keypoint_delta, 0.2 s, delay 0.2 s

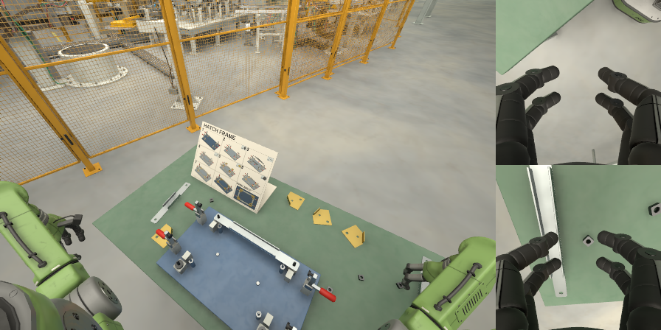R 541 723 181, -1 100 1, -80 -2 60, 45, tips 19 -31 146, 18 31 146, -18 31 146, -18 -31 146. L -530 611 256, 1 100 0, 35 0 -94, 45, tips 18 31 146, 18 -30 146, -18 -31 146, -18 31 146. Base. Camera 1671, 0 70 71, 100 0 0

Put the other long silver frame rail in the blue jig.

R542533477499500502506501496t500501500i500500500m500500500r500500500 L500500500502500496499500504t500500500i500500500m500500500r500500500 B500500500
